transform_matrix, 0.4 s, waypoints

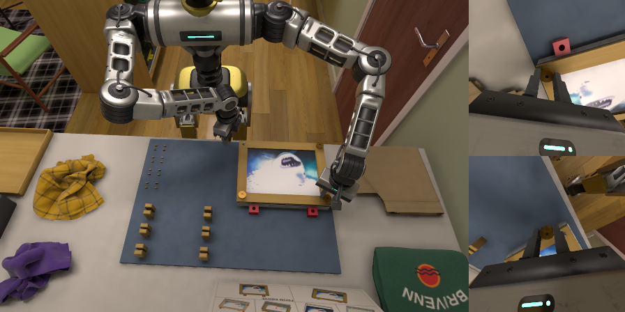R 250 66 924, -1 0 -100, -91 42 1, 25. L 465 394 881, 1 0 -100, -57 -82 0, 25. Base. Camera 809 80 1726, -52 1 -86, 2 100 0
right matrix: -0.417 -0.909 -0.010 0.250 -0.909 0.417 -0.003 0.066 0.006 0.008 -1.000 0.924; gripper: 0.025
left matrix: 0.824 -0.566 0.007 0.465 -0.566 -0.824 0.000 0.394 0.005 -0.004 -1.000 0.881; gripper: 0.025
base: 0.000 0.000 0.000

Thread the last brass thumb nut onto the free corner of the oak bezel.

right matrix: -0.146 -0.989 -0.005 0.234 -0.989 0.146 -0.004 0.127 0.005 0.004 -1.000 0.925; gripper: 0.000
left matrix: 0.825 -0.566 0.000 0.464 -0.566 -0.825 0.002 0.395 -0.001 -0.002 -1.000 0.879; gripper: 0.000
